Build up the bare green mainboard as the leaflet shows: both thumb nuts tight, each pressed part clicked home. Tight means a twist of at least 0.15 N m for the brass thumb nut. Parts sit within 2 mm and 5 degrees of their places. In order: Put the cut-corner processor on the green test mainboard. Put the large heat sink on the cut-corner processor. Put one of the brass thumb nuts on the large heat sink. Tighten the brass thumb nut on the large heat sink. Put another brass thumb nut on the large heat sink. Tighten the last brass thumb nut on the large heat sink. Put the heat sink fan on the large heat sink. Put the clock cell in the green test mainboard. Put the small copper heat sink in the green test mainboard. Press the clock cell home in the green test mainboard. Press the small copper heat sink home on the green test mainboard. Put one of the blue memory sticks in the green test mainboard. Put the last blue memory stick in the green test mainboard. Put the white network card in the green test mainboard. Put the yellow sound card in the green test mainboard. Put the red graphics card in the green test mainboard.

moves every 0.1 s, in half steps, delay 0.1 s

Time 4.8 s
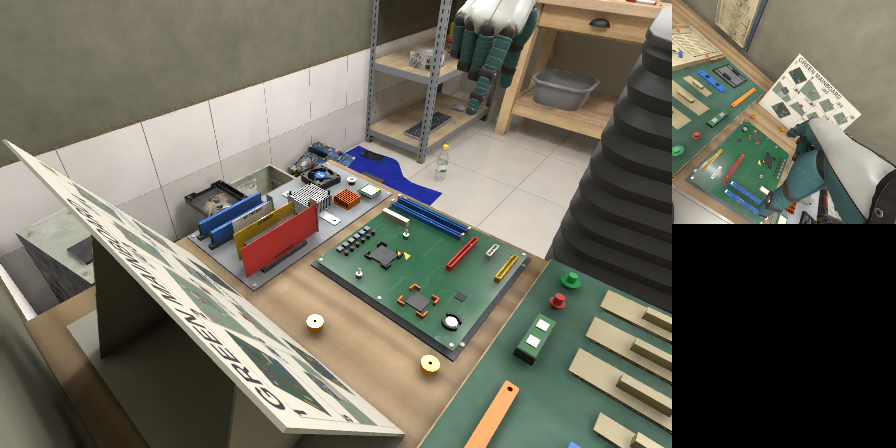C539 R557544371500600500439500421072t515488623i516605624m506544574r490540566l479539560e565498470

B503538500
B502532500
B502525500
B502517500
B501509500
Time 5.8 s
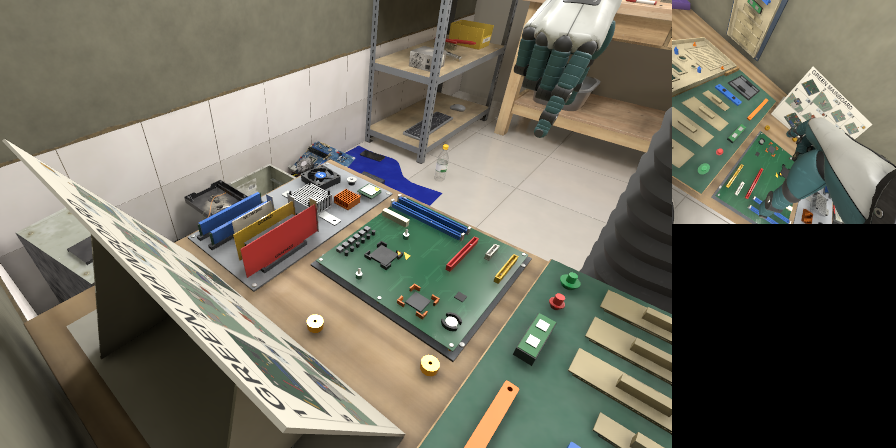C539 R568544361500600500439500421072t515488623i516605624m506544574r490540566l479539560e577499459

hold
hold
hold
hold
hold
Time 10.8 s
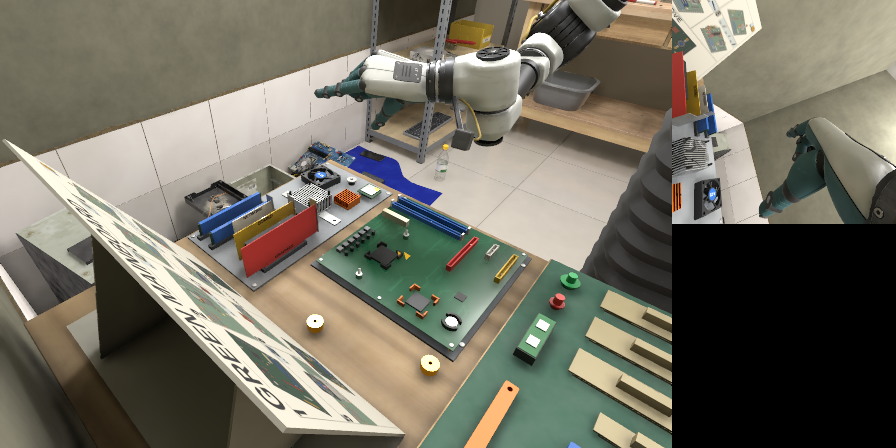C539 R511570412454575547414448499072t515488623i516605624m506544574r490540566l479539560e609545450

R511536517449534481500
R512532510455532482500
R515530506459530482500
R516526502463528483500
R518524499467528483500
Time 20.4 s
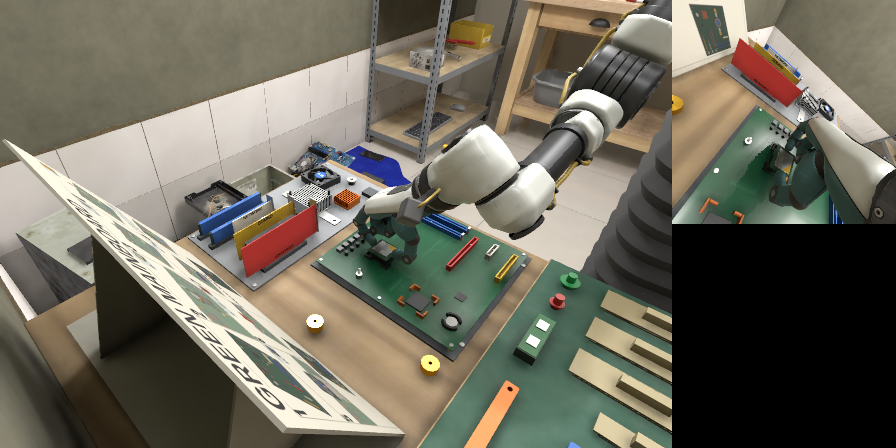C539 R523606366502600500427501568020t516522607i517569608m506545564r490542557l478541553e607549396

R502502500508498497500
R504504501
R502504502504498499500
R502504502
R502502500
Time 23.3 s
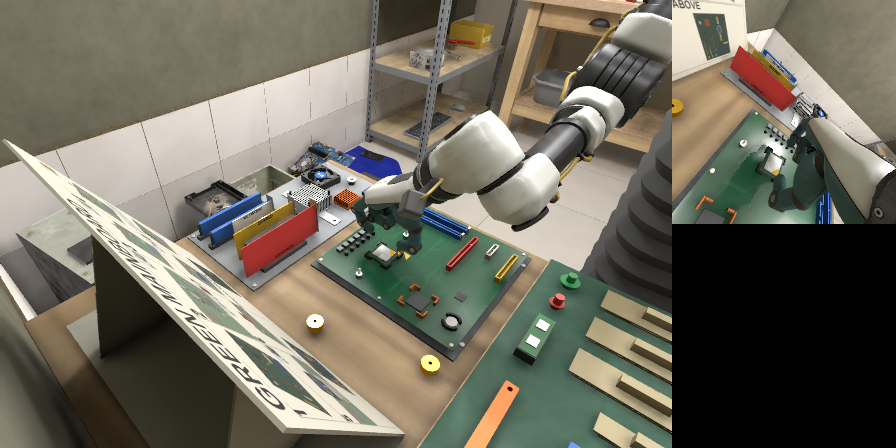C539 R523600366503600504426500567027t516518606i516576607m506544574r490540566l478539560e607549395

R502496500
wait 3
R502496502
hold
hold
R504496501t501499501i500501502
Rt502496507i499506509
Rt503487515i498517516
Rt500478516i499521514
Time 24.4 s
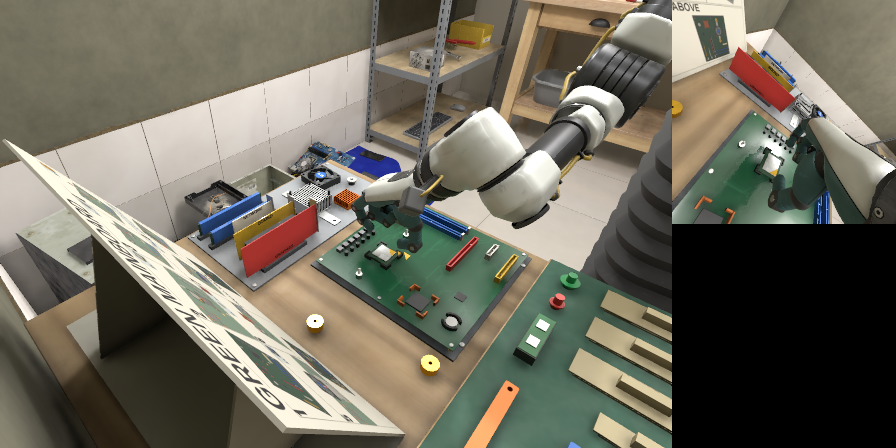C539 R524600367503600504426500567036t518513614i515584617m506544574r490540566l478539560e607549395

Rt498476510i501521507
Rt497483502
Rt498491499i501506499
hold
hold
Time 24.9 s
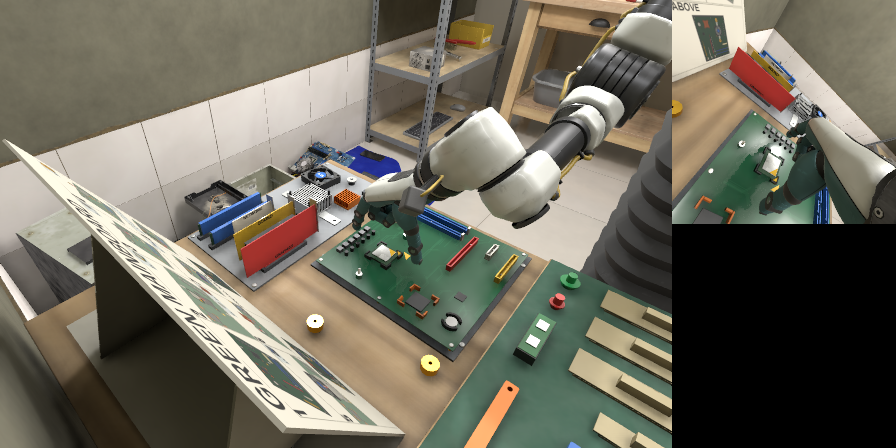C539 R524600367503600504426500567072t515487623i516606623m506544574r490540566l478539560e607549395

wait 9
R501482504500496502500t500512502i499488502
R497466507500490502500
R490458516503482506500t500513501
R483460521505472507500t500503499i500494500
R478466528509464507500t500502499i500495500
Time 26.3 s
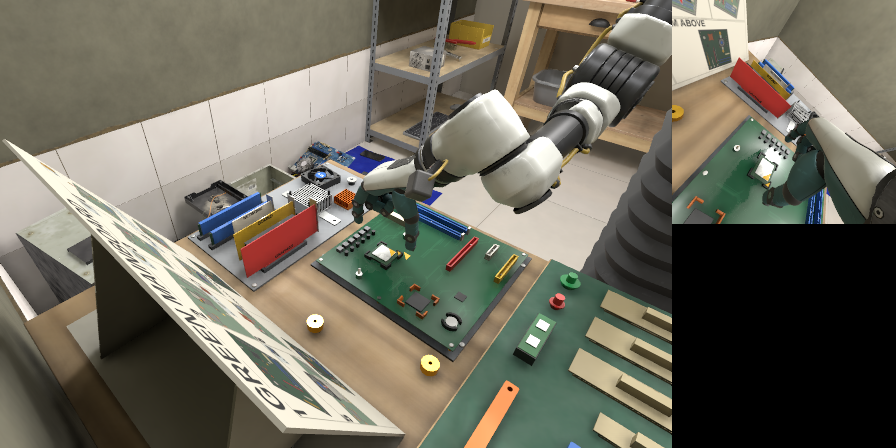C539 R521593370499600507417495556052t515501624i515592625m506544574r490540566l478539560e607550400

R476470530509460507500t500501500i500499500
R476476530511460506500t500508501i500494501m500500499r500500499l501500499
R476480530511458506500t500503500i500499500m500500501r499500500l501500500
R476482530511458506500
R476486532511458506500m500500501r500500501
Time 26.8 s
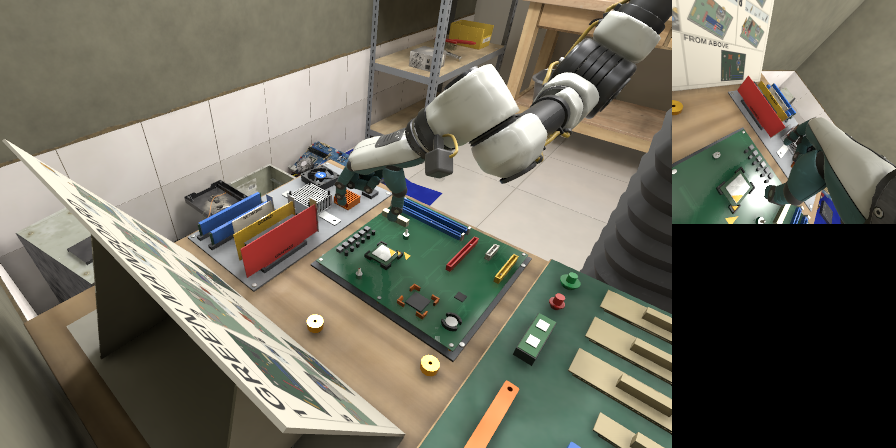C539 R514588377491599514404488525047t515505624i515589625m506544575r490540566l479539560e606551413

R476488530513460506500
R476490530513460506500
R476490530513460504500
R476492530515460504500
R476494530517460504500
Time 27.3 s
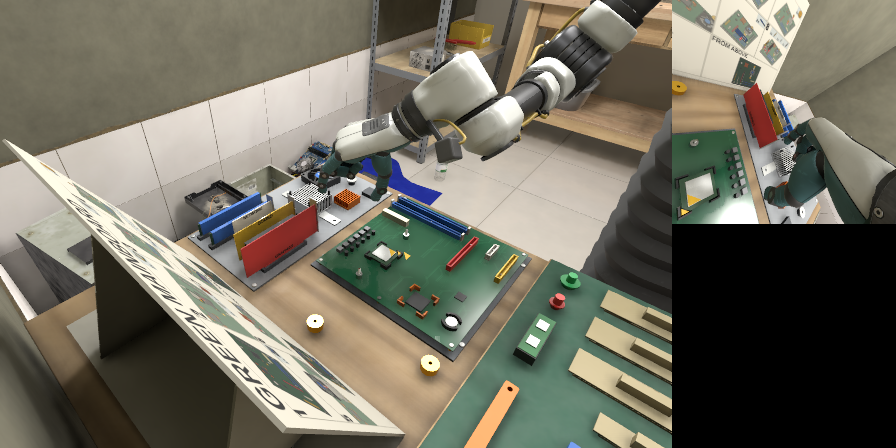C539 R508587384483596520402483494048t515504624i515590625m506544575r490540566l479539560e604549427

R476496530517460504500
R476496530516460502500
R476498530516462502500
R476502530518462501500
R476504530518462499500
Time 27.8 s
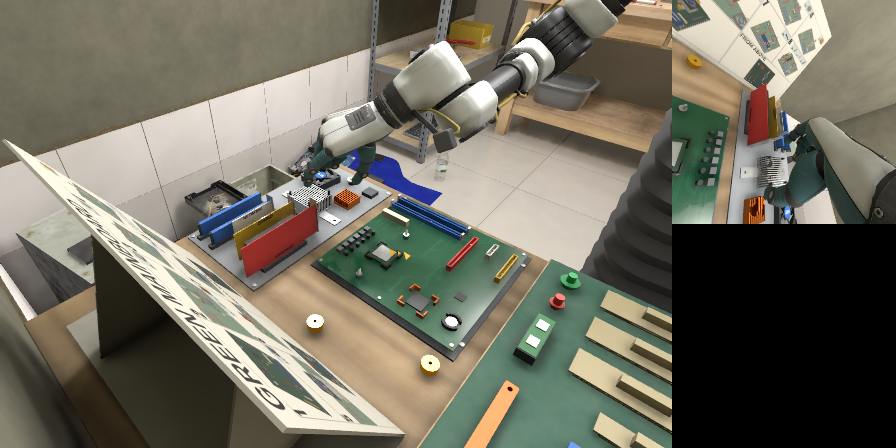C539 R501587392473592527411486457048t515504624i515590625m506544575r490540566l479539560e600544438

R476506530520462499500
R476506530520464499500
R478510526518468499500
R479514523518470499500
R485516518514476500500
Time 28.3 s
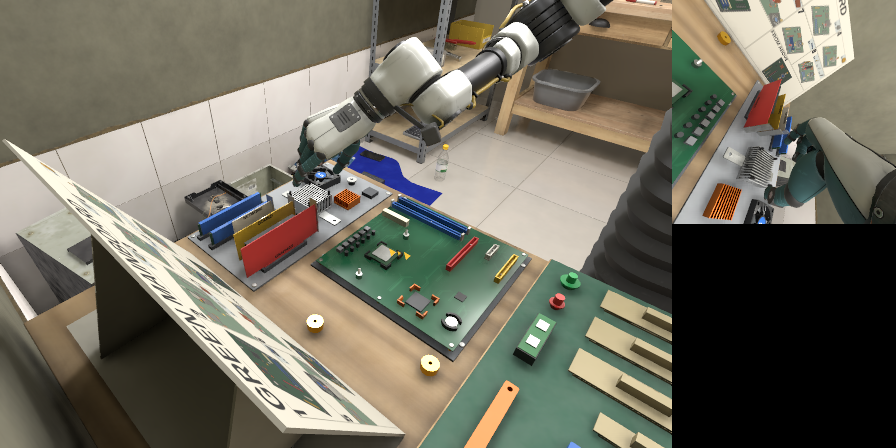C539 R495590399465588533426496433048t515504624i515590625m506544575r490540566l479539560e596540443

R488518516512480498500
R492520511508486499500
R495518507506490499500
R500512502
hold
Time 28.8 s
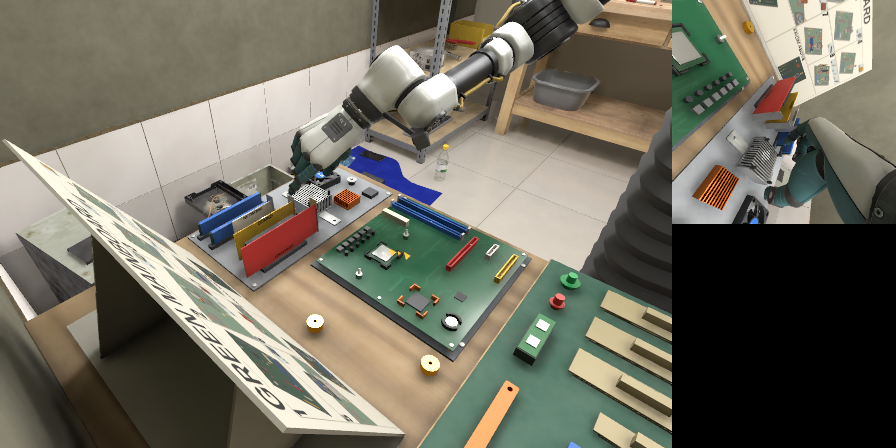C539 R493595401463587534432500427048t515504624i515590625m506544575r490540566l479539560e595539442

hold
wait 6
R502504500
R502512500
R502520500
R504522499
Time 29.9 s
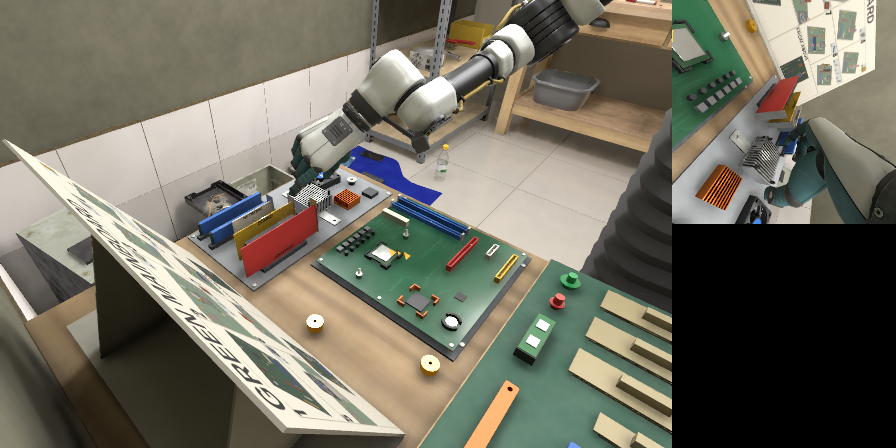C539 R493597401463587534432500427048t515504624i515590625m506544575r490540566l479539560e596540440

R504522499
R502518500
R502514498
R502508500
R502504500
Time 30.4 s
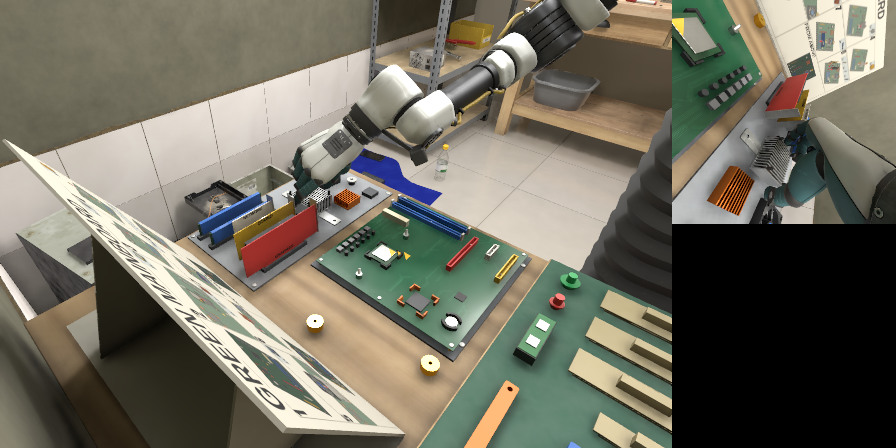C539 R493602401463587534432500427048t515504624i515590625m506544575r490540566l479539560e597542437

hold
hold
hold
R501496496t500506500i500495500
R499496496
R499496496t500506500i500495500
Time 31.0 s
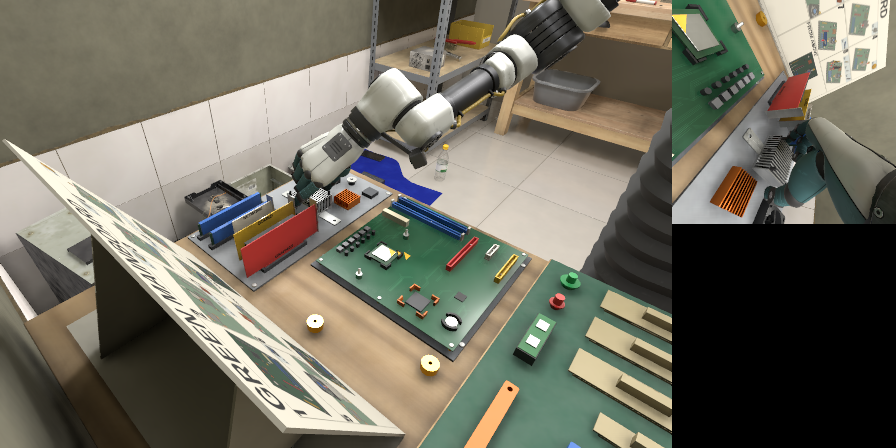C539 R493603401463587534432500427042t515508624i515586625m506544575r490540566l479539560e597542437

Rt499505500i500495500
R502496498t499505500i500495500
Rt500504500i500495500
Rt500502500
Rt501510499i501489499m500500497r500500498l500500498
Rt501518498i502482498r500500497
R502488500t501520497i502480497m500500497l500500497
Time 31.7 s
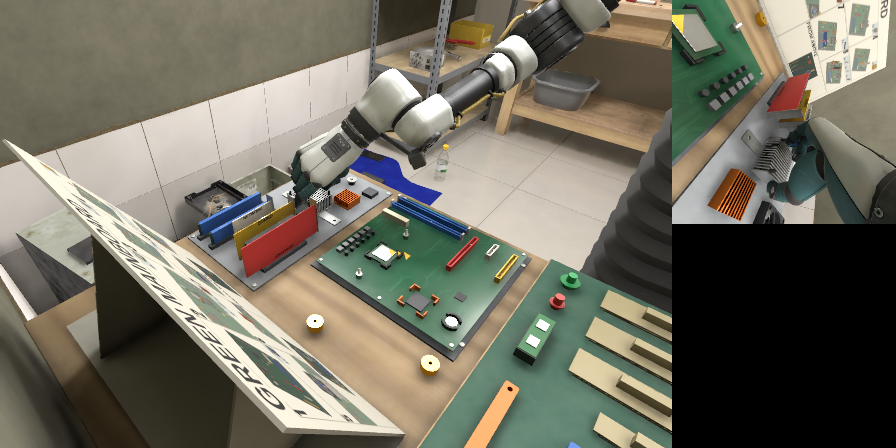C539 R493603401463587534432500427035t515513624i515581625m506544572r490540565l479539558e597542436

R504472499t501521497i502478497m500500497r500500497
R504446497500496498500t502522497m500500497r500500497l501501497
R509422493499490496500m500500497r500500497
R514410486499480494500t501522497m500500497r500500497l501501498
R523414478499470490500i502479496m500500497r500500497l500500498
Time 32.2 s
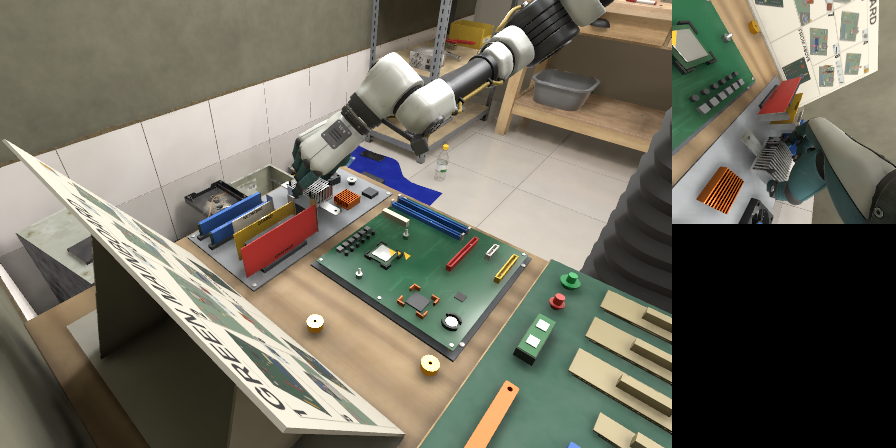C539 R494593400463587532435501424034t516513624i515580626m506544569r491540561l479540555e594537445

R528426472496464488500
R532444471496460488500m500500497r500501498l500500498
R532458469496458488500
R532468469497458490500
R530472469495458493500m500501498r499501499l500501499
